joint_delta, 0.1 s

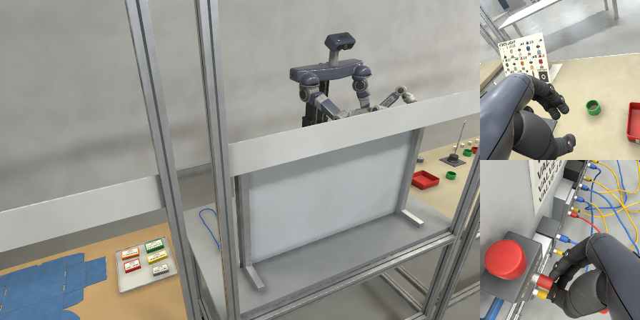R joints -10 75 17 38 -38 -92 96, 731 -218 1133, 39 28 -87, -1 -95 -31, 3, tips 13 35 124, 23 57 125, 7 50 125, -10 43 56, -22 42 51. L joints 44 22 9 120 20 -95 -1, 413 453 1102, 32 -8 -94, -78 -60 -21, 27, tips 15 -26 124, 23 -68 125, 6 -68 126, -10 -41 66, -22 -39 60. Torso joints 691. Base. Camera 1746 -1382 1917, -82 33 -48, 40 92 -5

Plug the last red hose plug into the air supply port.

R498496500517500488493497t503514495i500496498m499499497r500498503l500500503 L483534475523421461537500 B500500500
